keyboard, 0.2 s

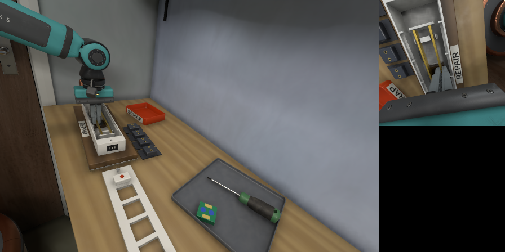R -282 324 559, 0 100 0, -82 0 -57, 3. Camera 389, 9 45 89, 98 -19 0

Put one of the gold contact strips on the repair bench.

> d3 r21 x3
